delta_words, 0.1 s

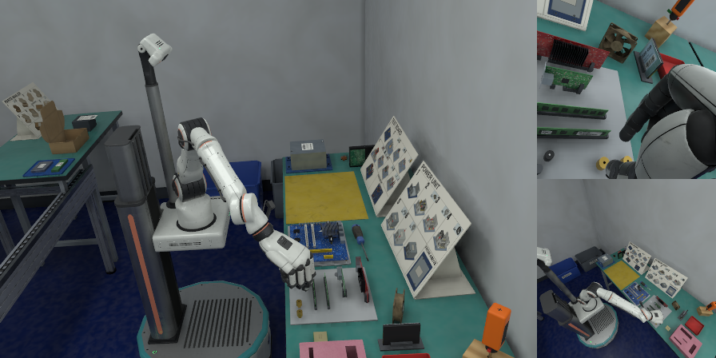R 4 956 1145, 4 100 4, 86 -1 -51, 15, tips 21 41 177, 22 92 178, 8 62 106, -14 58 94, -30 55 85. Base. Camera 1048, -4 46 89, 100 9 0

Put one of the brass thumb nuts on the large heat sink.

R down 13 near 2 tipnear 2 tipleft 2 close 1t500501500i500500500m500500500r500500500l501500499
